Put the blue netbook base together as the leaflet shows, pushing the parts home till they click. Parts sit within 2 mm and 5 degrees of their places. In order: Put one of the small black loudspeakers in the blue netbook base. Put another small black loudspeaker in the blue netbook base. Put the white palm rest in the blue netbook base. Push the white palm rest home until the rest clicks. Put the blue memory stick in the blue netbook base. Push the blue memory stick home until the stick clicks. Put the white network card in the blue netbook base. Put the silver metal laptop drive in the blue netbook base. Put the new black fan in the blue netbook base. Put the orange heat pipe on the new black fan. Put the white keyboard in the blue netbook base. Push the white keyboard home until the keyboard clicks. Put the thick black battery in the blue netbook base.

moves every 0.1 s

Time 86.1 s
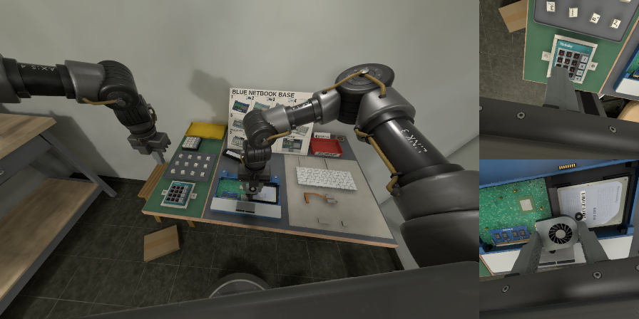C547 R506638342500600500600500492049e564541343 L424612354500600500599500486000e387517311

R443500527500505500500
R447501524501504500500
R458507519501503501500
R471514513501503501500
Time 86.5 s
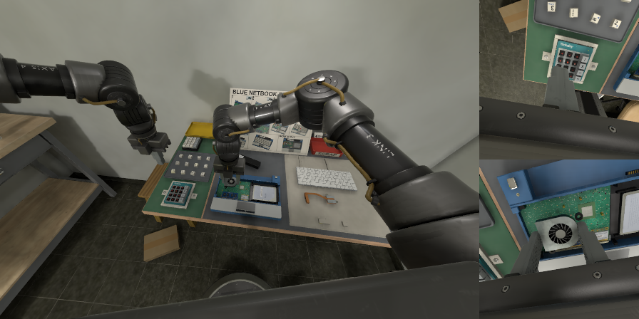C547 R487639351500600499599500486049e543544341 L424612354500600500599500486000e387517311

R487519508
R496519503e492510499
R500512501
hold
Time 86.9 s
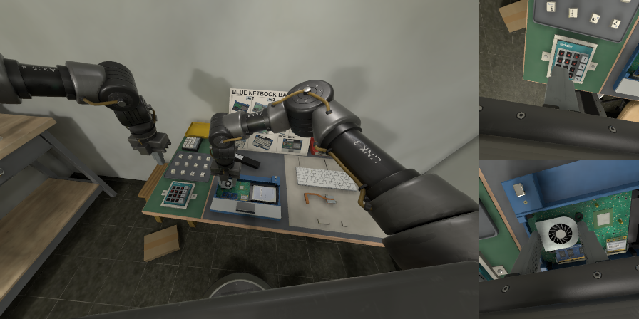C548 R484646352500600500599500485049e537549340 L424612354500600500599500486000e387518311

hold
hold
hold
R500501501
R499502501
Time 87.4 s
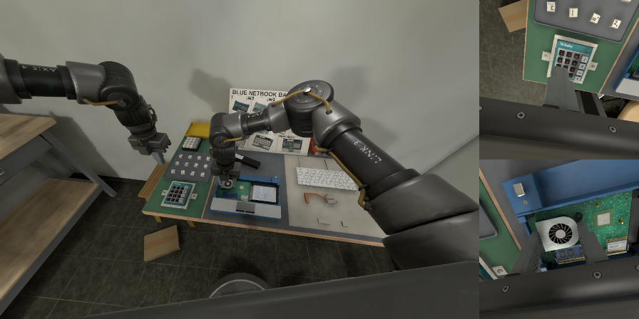C547 R484646352500600500599500485049e537549340 L424612354500600500599500486000e387518311

R499504501
R500504500
R501504500
R500503500
